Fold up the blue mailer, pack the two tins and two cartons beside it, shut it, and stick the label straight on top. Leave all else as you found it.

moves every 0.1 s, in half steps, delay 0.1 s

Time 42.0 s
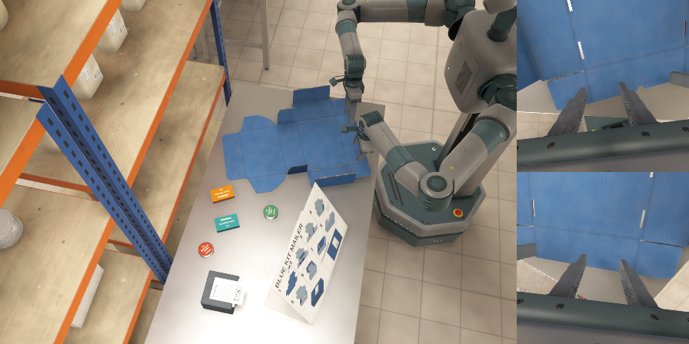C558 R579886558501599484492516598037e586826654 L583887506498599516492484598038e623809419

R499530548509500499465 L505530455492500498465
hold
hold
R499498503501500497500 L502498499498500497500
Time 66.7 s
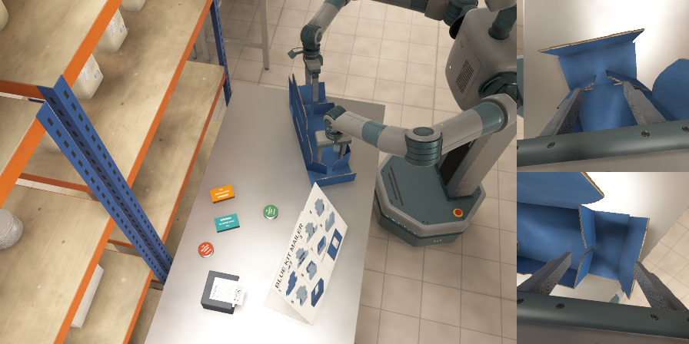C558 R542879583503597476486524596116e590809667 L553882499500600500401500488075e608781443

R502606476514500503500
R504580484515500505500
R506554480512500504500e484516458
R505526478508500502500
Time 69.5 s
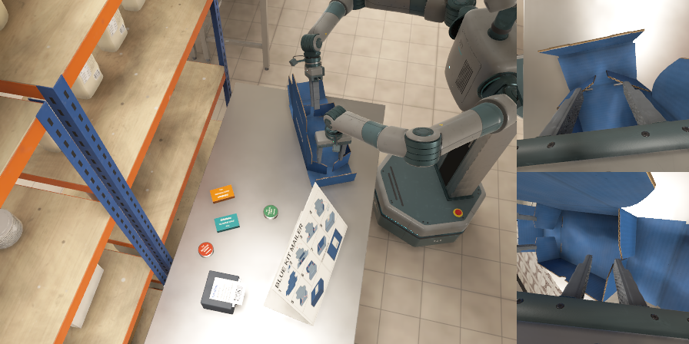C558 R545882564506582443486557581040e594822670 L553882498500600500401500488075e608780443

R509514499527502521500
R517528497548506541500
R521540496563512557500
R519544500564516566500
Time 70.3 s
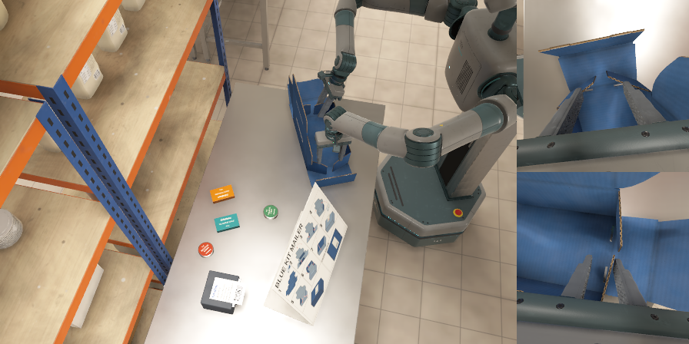C558 R548892566461591486482507598038e587814658 L553882498500600500401500488075e608780443

hold
hold
R503500501
hold
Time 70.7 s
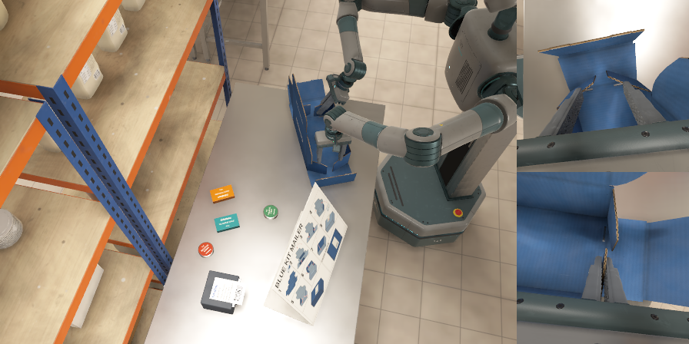C558 R548894568451587492485500599006e586816656 L553882498500600500401500488075e608780443

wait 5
R499500503
hold
hold
hold
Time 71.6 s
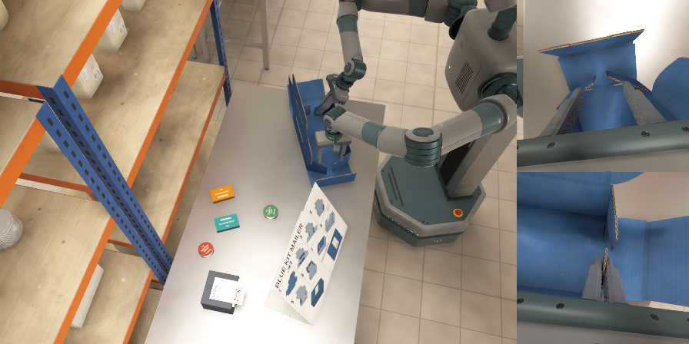C558 R548894569451587492485500599006e586816656 L553882498500600500401500488075e608780443

hold
R502498499500500500530
hold
hold
hold
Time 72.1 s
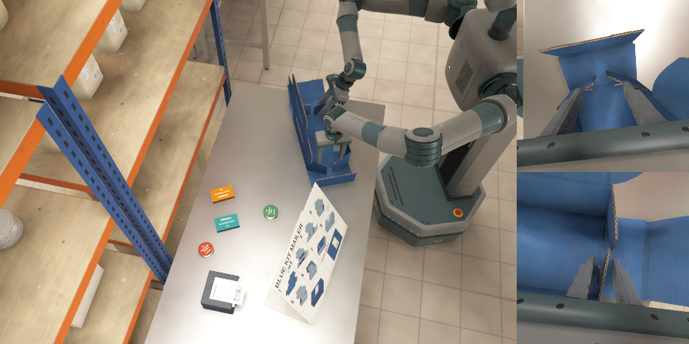C558 R549894569451587492485500599036e586816656 L553882498500600500401500488075e608780443

R505478501501500495500 L503512501
R516438507503500482500 L502512503
R515404517505498466505
R501386528505498455500 L501512506
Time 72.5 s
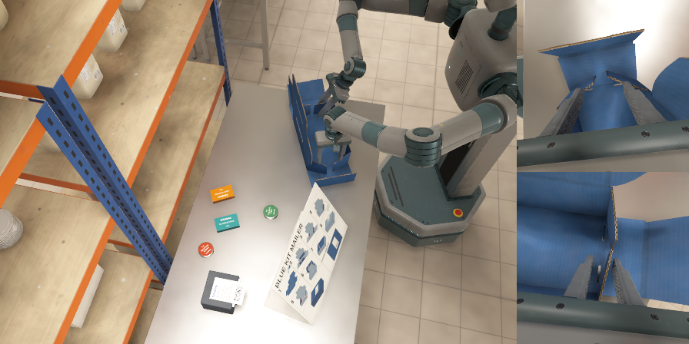C558 R549891569454588493485500599036e586813656 L553882498500600500401500488075e608780443

R483400545497496448525 L501512509499500498497
R468430571481494450500 L500512512
R462462596470494455525 L501512513501500497495
R458482612463494462500 L501512513502502499500
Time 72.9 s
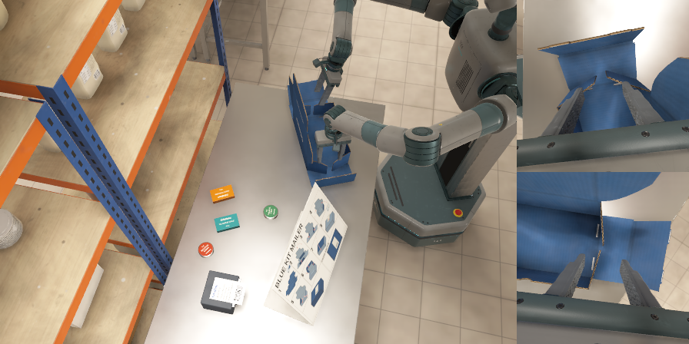C558 R547874577481598489483508598080e590802666 L553882499500600499401500487068e607780444

R458498612463496466538
R462516603465496470500 L501512506
R471522579474496476500
R481518546484498486500
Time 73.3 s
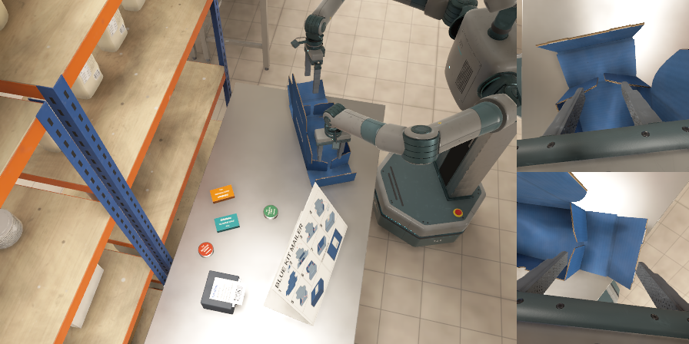C558 R541874593500596471484528595128e597807677 L553882501499600499401499488068e607780444

hold
hold
hold
hold
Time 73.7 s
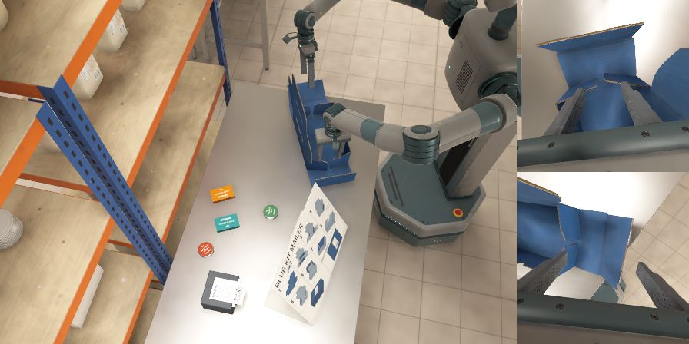C558 R539876599506593465485536592128e598811679 L553882501499600500401499488068e607780445

R504534476
R509564453
R512564443
R510536447
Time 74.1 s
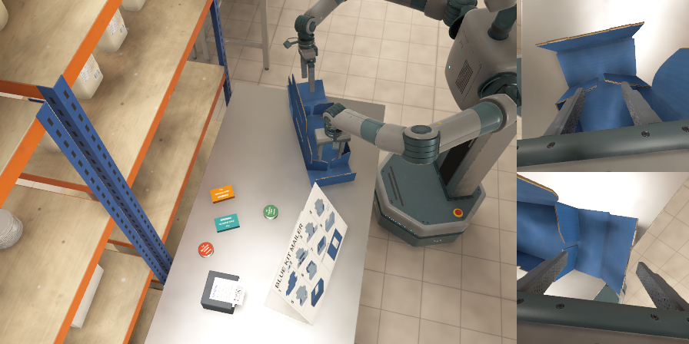C558 R539882595506593465485536592128e598813678 L553882501500600500401499488068e607780445

R508498451508500502500e474490462
R510476447515500502500e469470453
R510468443519500505500e462460441
R510474440518500503500
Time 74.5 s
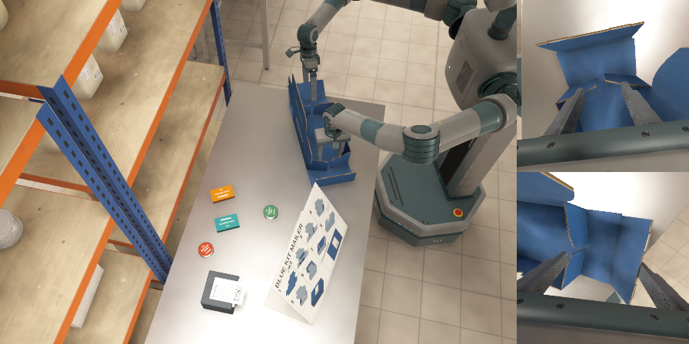C558 R541883587505595469485531594128e594813672 L553882501500600500401499488068e607780445

R512492427515500502500
R515508413510500501500
R516526408
R514538412503500501500
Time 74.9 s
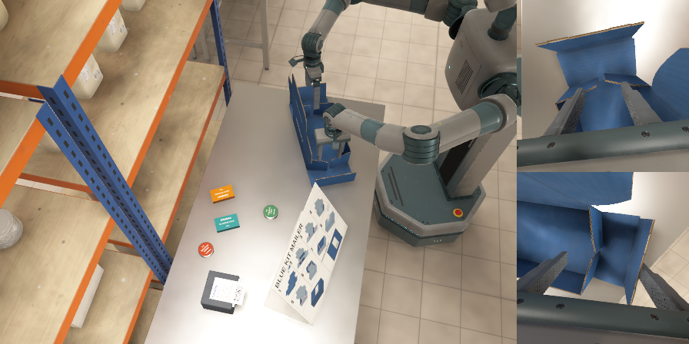C558 R543882575504597478485523596128e588809662 L553882501499600500401499488068e607780445

R512550424505500501500
R511558437511500503500
R509566453516500504500
R506562468515500502500
